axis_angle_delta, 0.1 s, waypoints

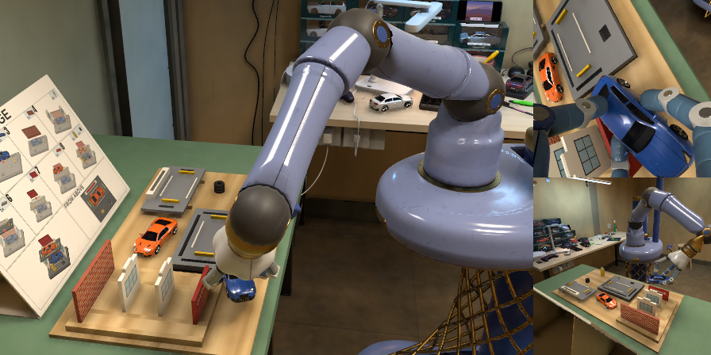R 530 207 94, 6 -64 -77, -6 77 -64, 40, tips 0 -23 145, 26 12 146, -29 14 146. Base. Camera 610 977 684, -14 -86 -49, -99 16 0

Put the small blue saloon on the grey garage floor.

position: 0.1 -1.4 2.8; rotation: 0.00 0.00 1.00 11.5; gripper: 2.6; thumb: 0.0 -0.1 0.0; index: -0.8 -0.2 -0.2; middle: 0.7 -0.1 -0.2
base: 0.0 0.0 0.0
